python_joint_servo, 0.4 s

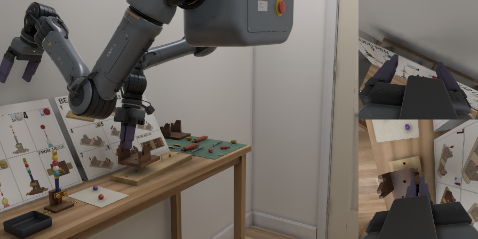R joints 63 17 -92 88 -63 -17 59, 407 37 103, -4 29 -96, 100 9 -1, 10. L joints 29 13 -11 104 5 -104 16, 614 291 344, 48 21 -85, 26 -96 -9, 94. Torso joints 626. Base. Camera -584 1007 464, 61 -77 -20, -79 -61 -2
right.servo_j([1.094, 0.292, -1.602, 1.542, -1.101, -0.297, 1.025])
right.gripper.move(0.010)
left.servo_j([0.508, 0.233, -0.185, 1.821, 0.095, -1.814, 0.284])
left.gripper.move(0.094)
torso.move(0.626)
base.move(0.000, 0.000, 0.000)

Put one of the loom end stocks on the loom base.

right.servo_j([1.065, 0.278, -1.621, 1.489, -1.057, -0.302, 0.977])
right.gripper.move(0.000)
